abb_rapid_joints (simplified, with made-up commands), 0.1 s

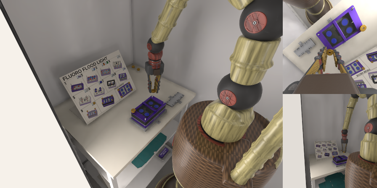R joints 32 4 41 109 0 27 -159, 394 -225 143, 0 0 -100, 79 61 0, 23. Torso joints 348. Base. Camera 166 514 775, 29 -70 -66, -93 -38 0
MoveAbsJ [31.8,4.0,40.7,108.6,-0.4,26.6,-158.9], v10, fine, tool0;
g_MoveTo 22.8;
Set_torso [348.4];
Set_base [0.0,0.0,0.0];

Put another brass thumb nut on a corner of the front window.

MoveAbsJ [31.8,4.7,41.3,108.4,0.1,25.4,-159.8], v80, fine, tool0;
g_MoveTo 13.4;
